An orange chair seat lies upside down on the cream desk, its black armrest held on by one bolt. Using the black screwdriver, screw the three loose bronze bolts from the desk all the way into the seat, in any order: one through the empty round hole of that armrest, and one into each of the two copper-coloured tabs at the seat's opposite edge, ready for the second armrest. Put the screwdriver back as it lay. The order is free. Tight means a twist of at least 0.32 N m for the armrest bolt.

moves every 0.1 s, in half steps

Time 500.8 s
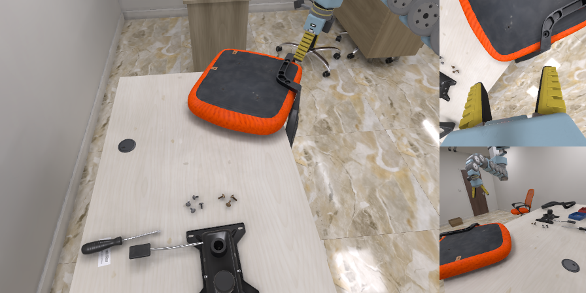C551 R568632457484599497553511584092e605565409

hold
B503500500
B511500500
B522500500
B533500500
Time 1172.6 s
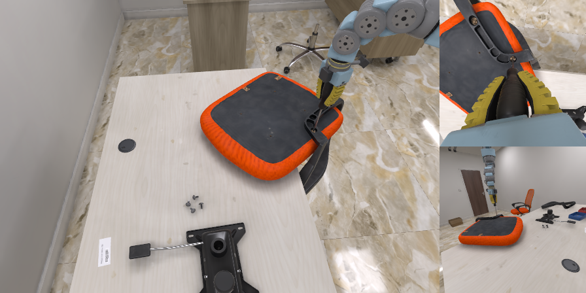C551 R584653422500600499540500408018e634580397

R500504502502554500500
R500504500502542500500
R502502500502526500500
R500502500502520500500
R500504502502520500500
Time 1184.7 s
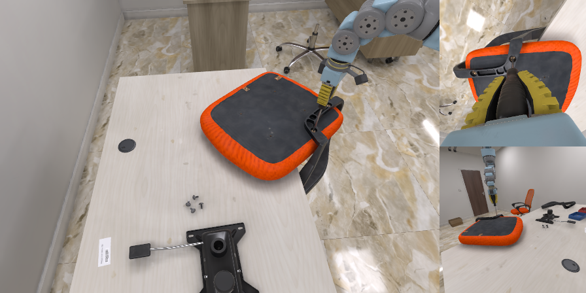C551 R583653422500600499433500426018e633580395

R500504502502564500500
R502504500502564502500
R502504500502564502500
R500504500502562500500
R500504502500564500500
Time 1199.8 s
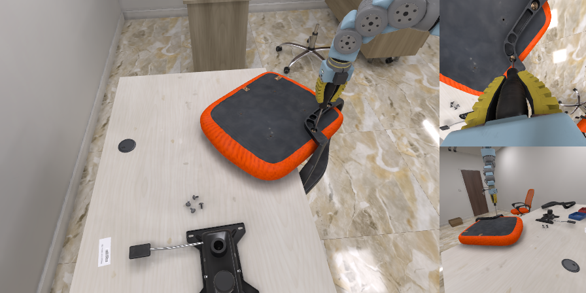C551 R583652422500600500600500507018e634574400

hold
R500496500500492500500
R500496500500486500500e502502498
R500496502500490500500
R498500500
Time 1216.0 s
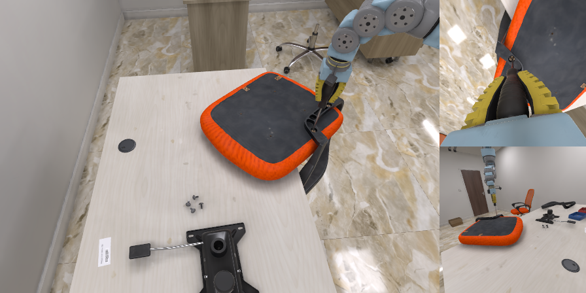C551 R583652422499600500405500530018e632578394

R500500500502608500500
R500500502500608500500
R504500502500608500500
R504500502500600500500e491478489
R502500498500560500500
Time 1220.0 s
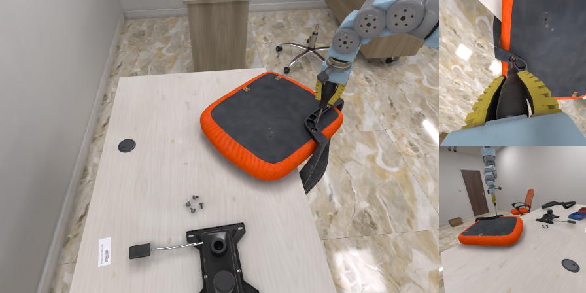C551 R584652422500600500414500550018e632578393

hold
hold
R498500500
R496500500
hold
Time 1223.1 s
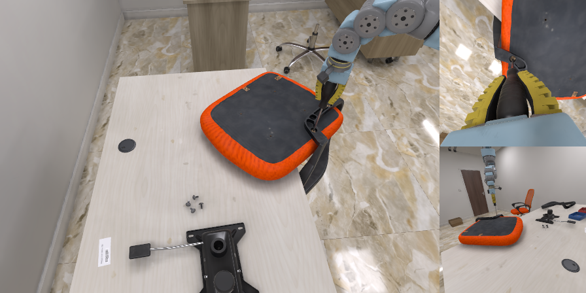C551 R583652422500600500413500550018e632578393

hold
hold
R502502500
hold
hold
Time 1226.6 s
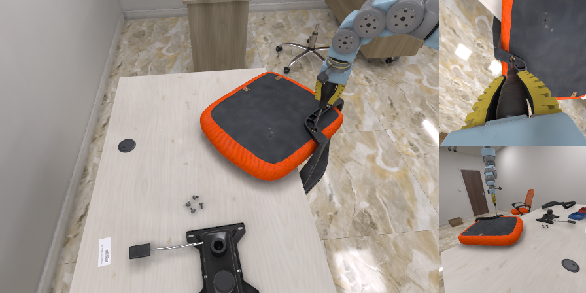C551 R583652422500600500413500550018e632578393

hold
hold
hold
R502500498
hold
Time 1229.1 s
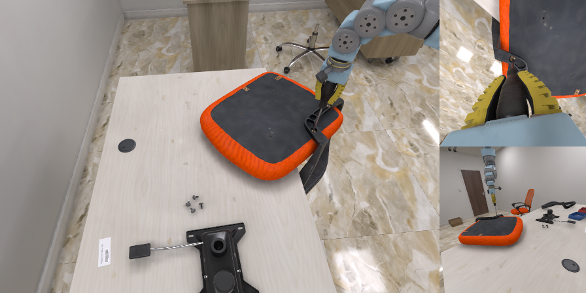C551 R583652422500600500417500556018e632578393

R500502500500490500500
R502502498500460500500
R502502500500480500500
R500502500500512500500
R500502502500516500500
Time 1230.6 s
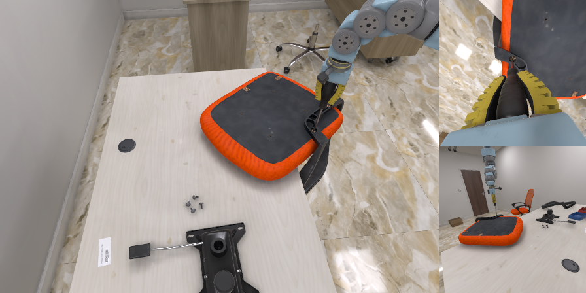C551 R584652422500600500414500550018e632578393

R500502500500514502500
R500502500500520502500
R500502498500490500500
R500502500500460500500
R500502500500478500500
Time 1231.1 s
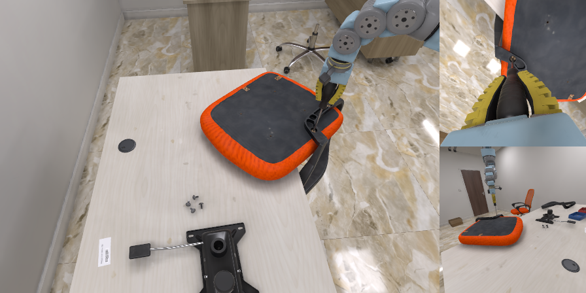C551 R584652422500600500410500543018e632579393

R500502500500512500500
R500502500500516500500
hold
hold
hold
R500500500
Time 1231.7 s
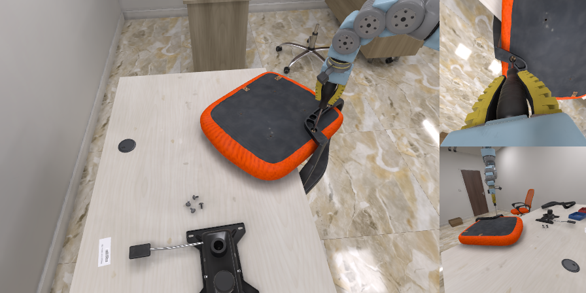C551 R583652422500600500413500550018e632579393

R500498500
hold
R498498500
hold
hold
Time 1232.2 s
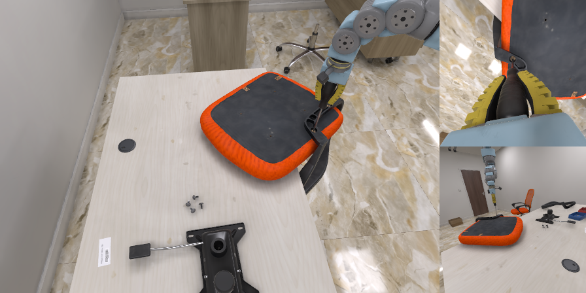C551 R583652422500600500413500550018e632578393

hold
hold
hold
hold
R500500500
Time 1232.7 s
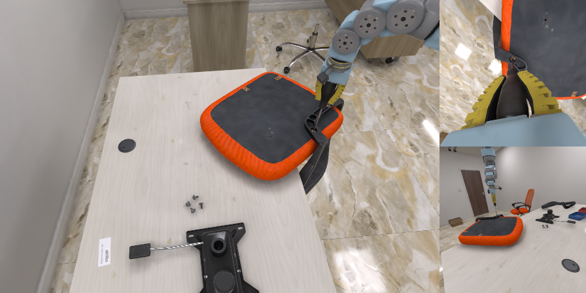C551 R583652422500600500413500550018e632578392

R502500500
R502502500
hold
hold
R500502500
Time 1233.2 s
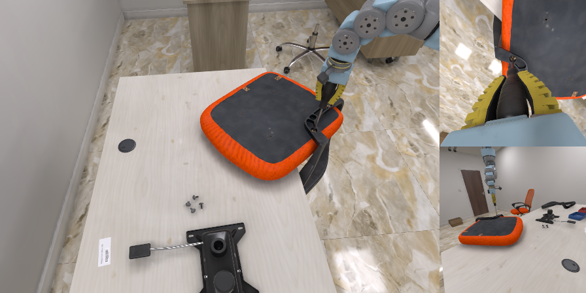C551 R584652422500600500413500550018e632579393

hold
hold
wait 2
R500500502
hold
R498502500
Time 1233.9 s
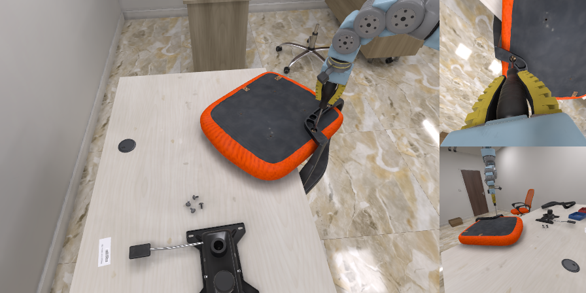C551 R584652422500600500413500550018e632578393

R498502500
R500502500500500502500
hold
hold
hold
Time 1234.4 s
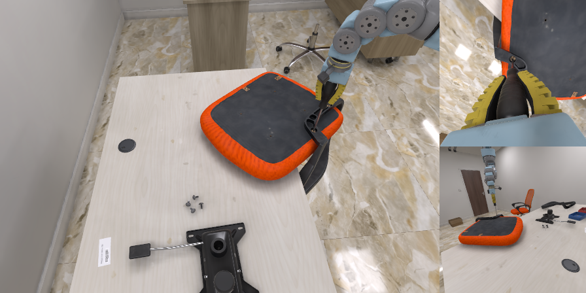C551 R584652422500600500413500550018e632579393

hold
R502500500
hold
hold
R500502500
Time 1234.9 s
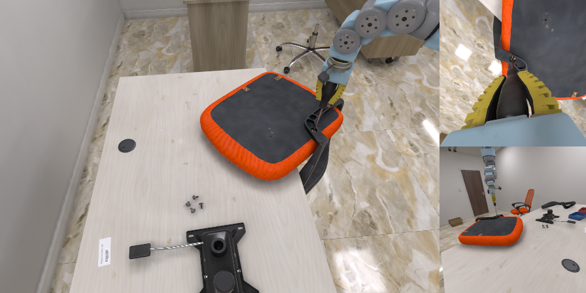C551 R584652422500600500413500550018e632579393

R500502500500504500500
R500502500500516500500
R500502500500520500500
R502502498502488500500
R502502500502458500500
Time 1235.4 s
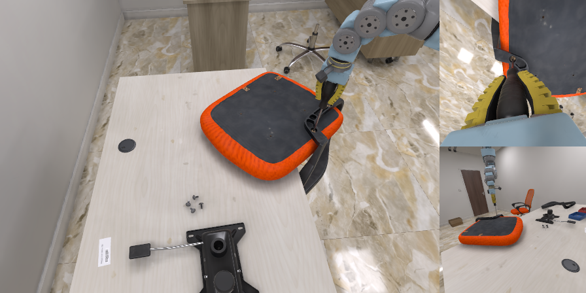C551 R584652422500600500415500553018e633579393

R500502500500480500500
R500502500500512500500
R500502500500516500500
hold
R500502500
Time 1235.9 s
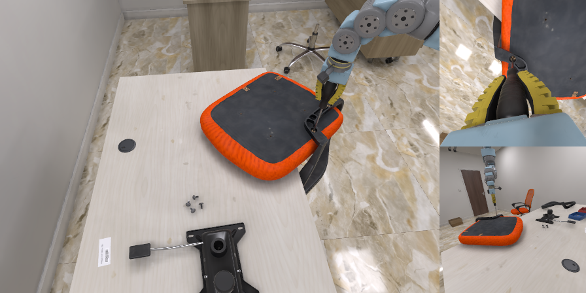C551 R584652422500600500414500550018e632578393

hold
hold
hold
R500500500
hold
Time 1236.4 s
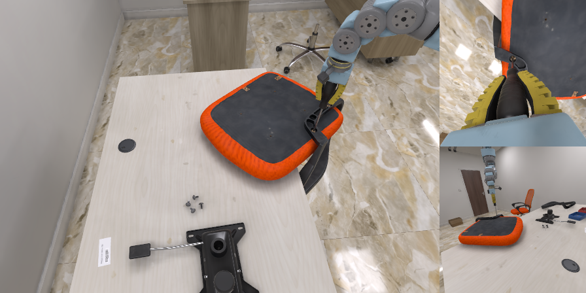C551 R584652422500600500414500550018e632579393

hold
R500502500
R500502500500502500500
R502502500500514500500
R502502500500520500500
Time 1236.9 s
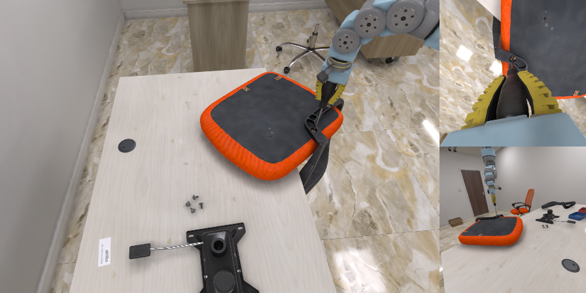C551 R584652422500600500416500554018e632579393

R500502500500490500500
R500502500500460500500
R502502500500478500500
R500502500500512500500
R500502500500516500500
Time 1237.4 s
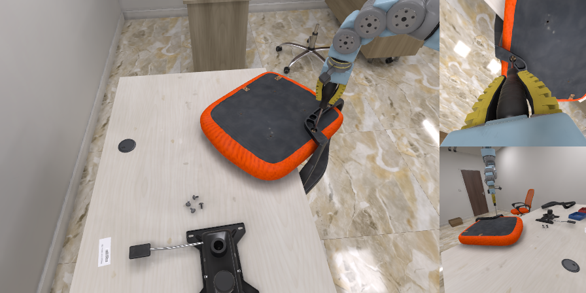C551 R584652422500600500412500548018e632579393

hold
hold
hold
R498502500
R498500500
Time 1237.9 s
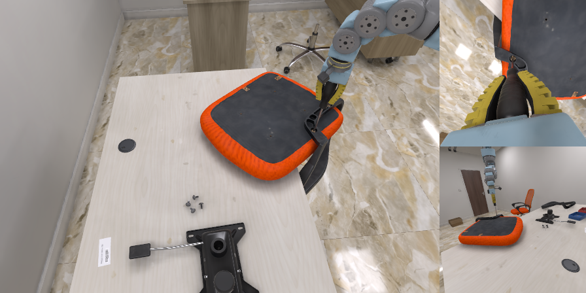C551 R584652422500600500413500550018e632578393

R498500500
hold
R498502500
hold
hold
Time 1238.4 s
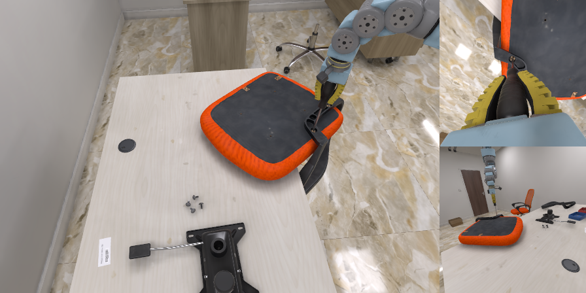C551 R583652422500600500413500550018e631578393

hold
R502502500
R502500500
hold
R500502500
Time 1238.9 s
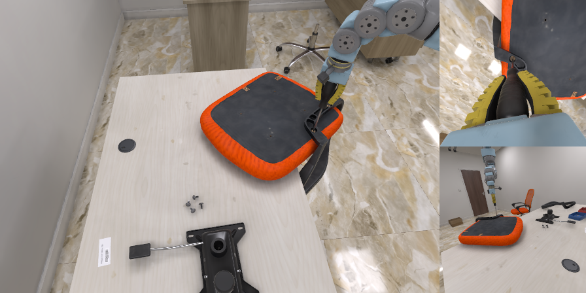C551 R583652422500600500413500550018e632579393

hold
hold
hold
hold
R502500500
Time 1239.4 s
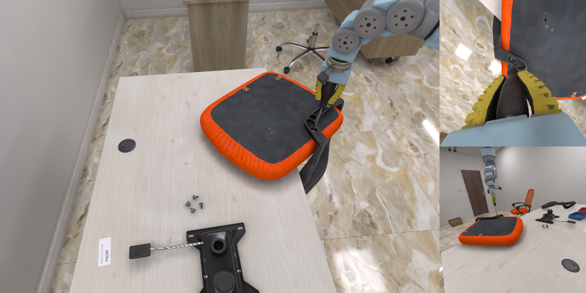C551 R583652422500600500413500550018e632578393

R502500498
hold
R498502500
R500502500500504500500
R500502500500516502500
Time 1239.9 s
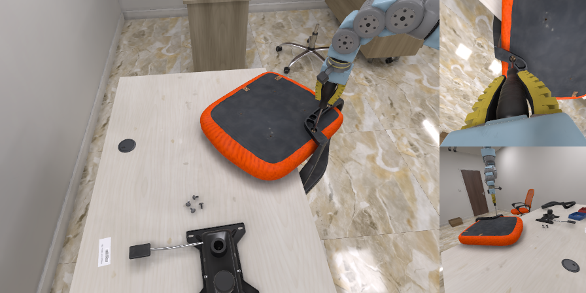C551 R583652422500600500413500550018e632578393

R500502500500520500500e504506504
R500502500500490500500
R500502500500460500500
R500502500500478500500
R500502500498512500500
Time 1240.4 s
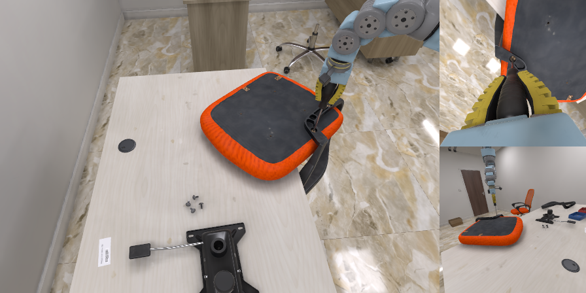C551 R583652422501600500410500543018e632579393

R502502500498516502500
R500502500500506502500
R500502500500502500500
hold
hold
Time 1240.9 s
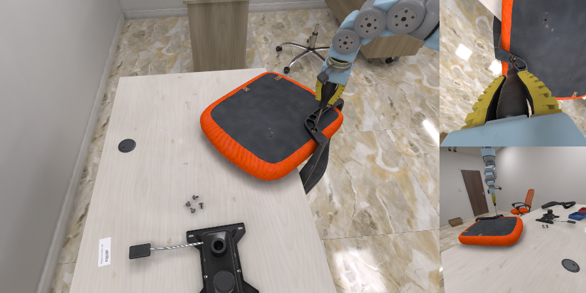C551 R584652422500600500414500550018e633580393

hold
R498500502
hold
R500500500
R500502500
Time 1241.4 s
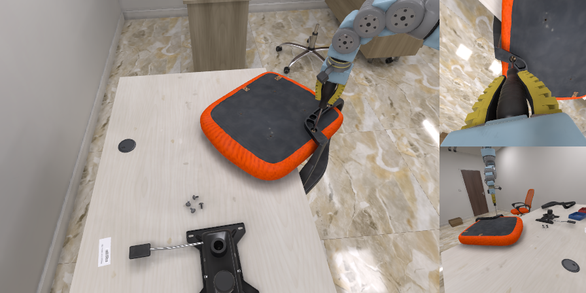C551 R583652422500600500414500550018e632579394

R498502500500502500500
R498502500500514500500
R502502498502520502500
R502502498500490500500
R500502500500460500500
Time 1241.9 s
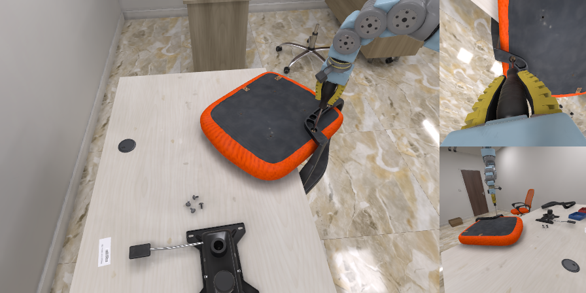C551 R583652422500600500415500553018e632579393

R500502500500478500500
R502502500500512500500
R500502500500516500500
R500502500
hold
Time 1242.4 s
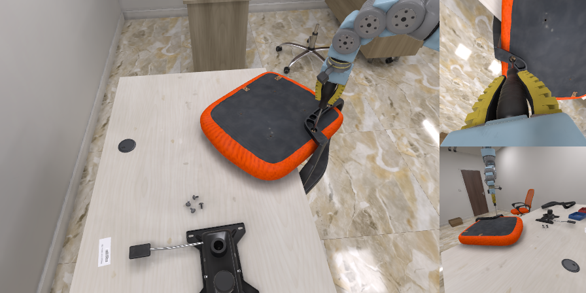C551 R583652422500600500413500550018e632579393

hold
R500500500
R500498500
hold
R500498502
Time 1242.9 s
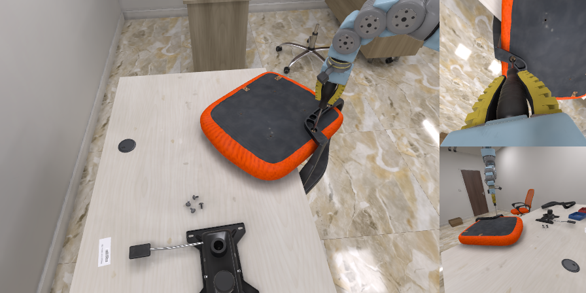C551 R583652422500600500413500550018e632579393

hold
hold
hold
R500500498
R500500496
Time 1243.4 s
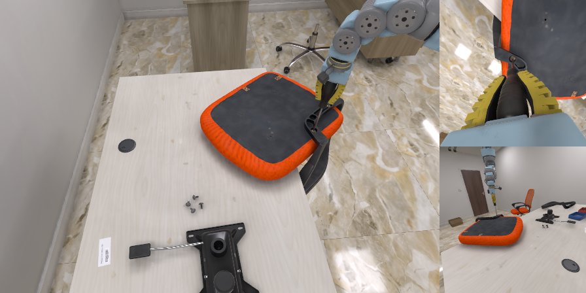C551 R583652422500600500413500550018e632580393

R500502496
R500504498
hold
hold
R502502500
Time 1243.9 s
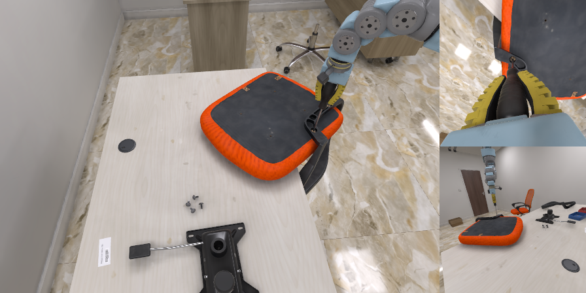C551 R583652422500600500413500550018e632580393

R502500500
hold
hold
R500502500
hold
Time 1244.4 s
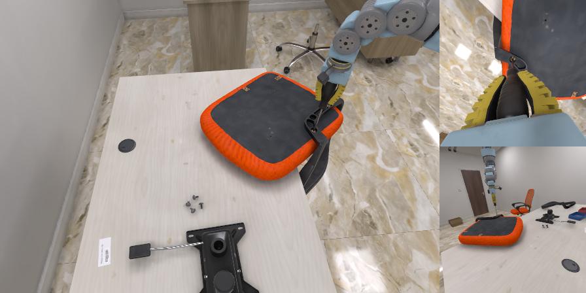C551 R583652422500600500413500550018e633580393

hold
hold
R500500502
hold
hold
R500502500
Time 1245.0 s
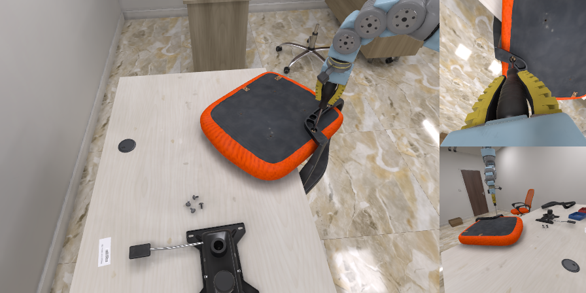C551 R583652422500600500413500550018e633580393

R500502500500504500500
R500502500500516500500
R500502500500520500500
R500502500500488500500
R500502500500458500500
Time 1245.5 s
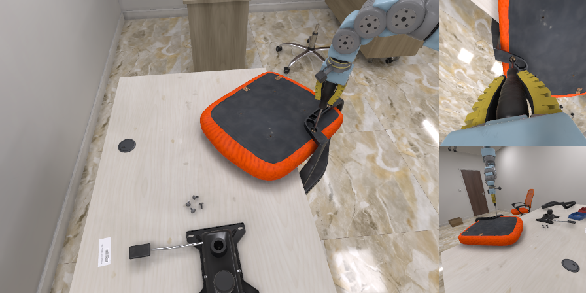C551 R583652422500600500415500553018e632579393

R500502500500478500500
R500502500500512500500
R500502498500516500500
hold
hold
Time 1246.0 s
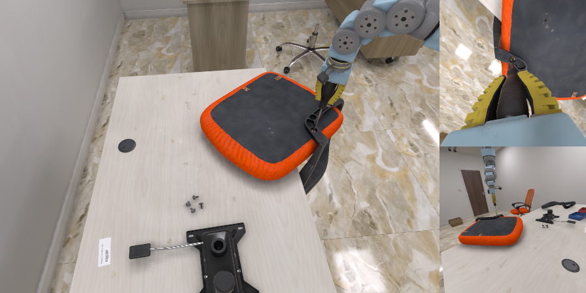C551 R583652422500600500413500550018e632579393

hold
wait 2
R502500498
hold
hold
R500502500
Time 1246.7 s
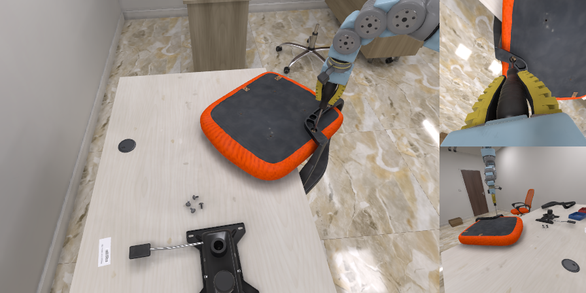C551 R584652422500600500413500550018e633580393

R500502500500504500500
R500502500500516500500
R500502500500520500500
R502502500500488500500
R502502500500460500500
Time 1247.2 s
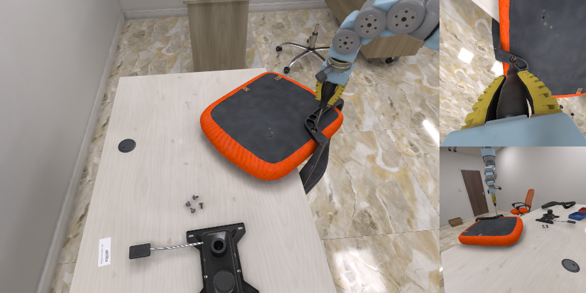C551 R584652422500600500415500552018e633580393

R500502500500480500500
R500502500500512500500
R500502498500516500500
hold
R500502500
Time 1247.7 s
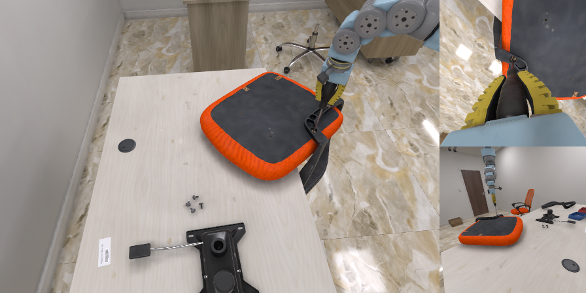C551 R583652422500600500414500550018e632580393

hold
hold
R500500500
R500498500500498500500
R500498500500488500500
R498498500500480500500
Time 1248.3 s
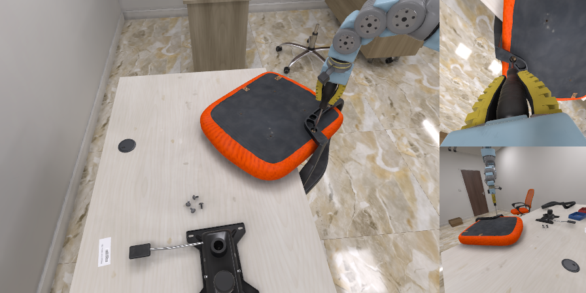C551 R584652422500600500412500547018e633580393

R498498500500486500500
hold
hold
R500500502
R500500504
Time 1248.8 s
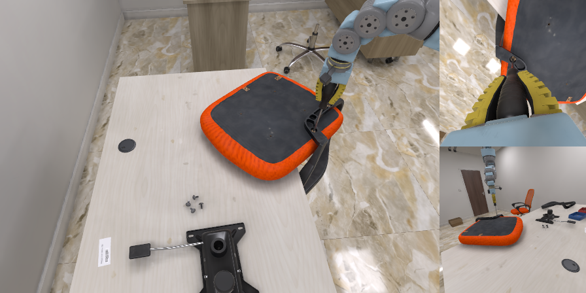C551 R584652422500600499409500541018e632579393

R500502504
hold
hold
hold
hold
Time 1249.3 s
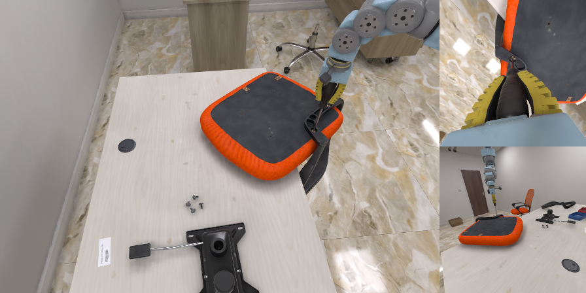C551 R584652422500600499409500541018e632579394

R500500500
hold
hold
R500502500
hold
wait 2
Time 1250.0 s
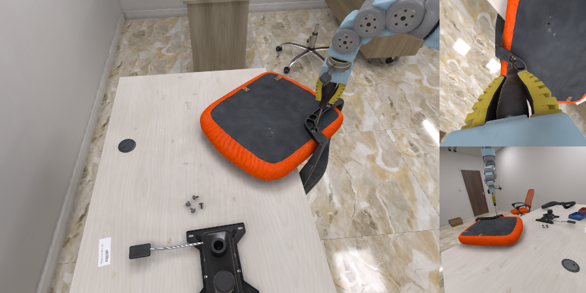C551 R584652422500600499409500541018e632579394

hold
hold
R500500500
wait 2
R500502500
hold
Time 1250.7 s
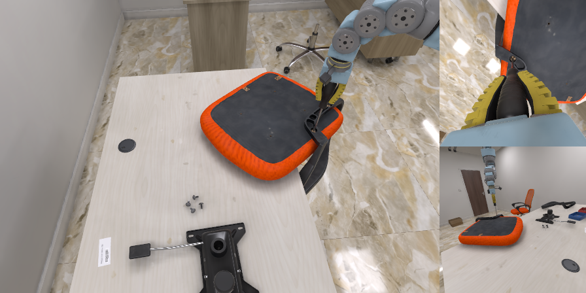C551 R584652422500600499409500541018e632579394

hold
hold
R500500500
hold
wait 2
R500502500
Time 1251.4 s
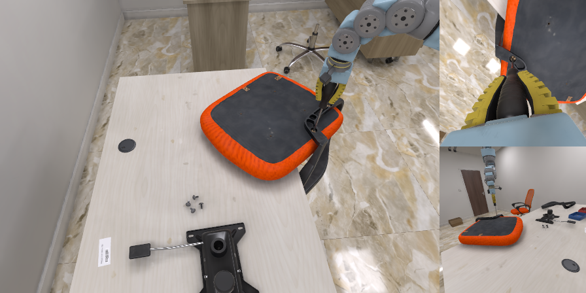C551 R584652422500600500409500541018e632579394

hold
hold
R500502498
R500500498
hold
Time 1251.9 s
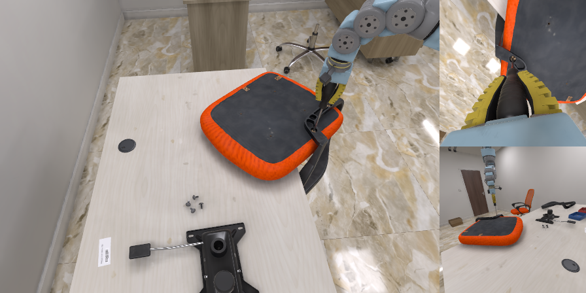C551 R584652422500600500409500541018e632579393

R500502498
hold
hold
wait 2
R500500500
hold
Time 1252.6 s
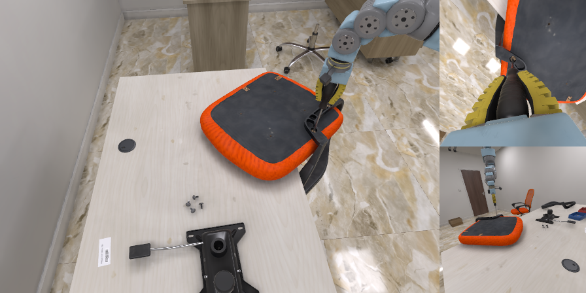C551 R583652422500600500409500541018e632579393

R498500500
R498502500
hold
hold
hold
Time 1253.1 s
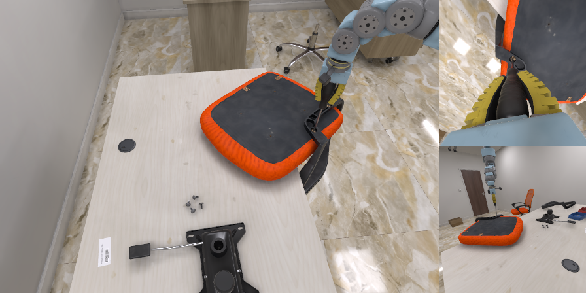C551 R583652422501600500409501541018e632579393

R500500500500500502500
hold
hold
hold
hold
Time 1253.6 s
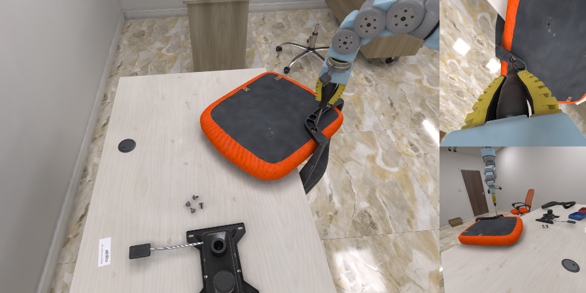C551 R583652422500600500409500541018e632579393

R498502500
hold
hold
hold
hold
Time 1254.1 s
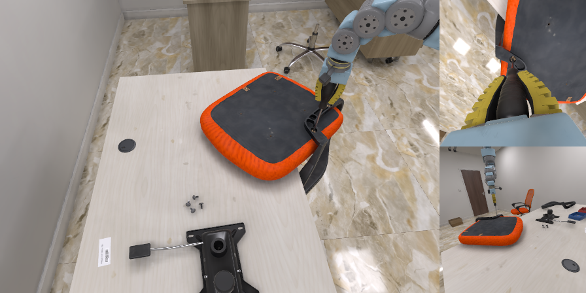C551 R583652422501600500409501541018e632579393

hold
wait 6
R500500502
hold
hold
R498502500
